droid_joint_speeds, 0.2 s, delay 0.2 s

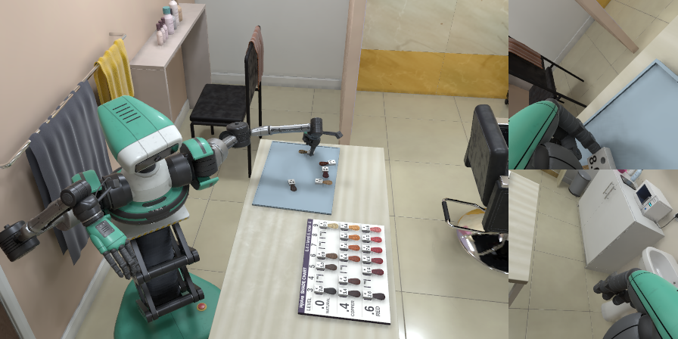R joints 122 55 -61 100 -87 97 -155, 502 -206 1171, 1 1 -100, 92 38 1, 96, tips 15 -12 123, 21 106 124, 4 106 125, -13 107 122, -28 104 102. L joints 121 133 -92 80 38 -103 77, -19 784 863, -11 -14 -98, 78 -62 0, 13, tips 15 -26 125, 15 -63 127, 6 -43 74, -10 -40 66, -21 -39 60. Torso joints 162. Base. Camera 1506 -322 2191, -70 37 -61, 48 88 -2

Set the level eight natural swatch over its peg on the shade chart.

[0.00, 0.00, 0.00, 0.00, 0.00, 0.00, 0.00, 0.00, 0.000, 0.000, 0.000, 0.000, 0.000, 0.000, 0.000, 0.000, 0.000, 0.000, 0.000, 0.000, 0.000, 0.000, 0.000, -0.11, -0.02, 0.21, 0.05, 0.03, -0.12, -0.11, 1.00, -0.001, -0.010, -0.007, 0.000, 0.000, 0.000, 0.000, -0.001, -0.005, 0.000, 0.000, -0.008, 0.000, -0.005, -0.006, 0.000, 0.000, 0.000, 0.00]
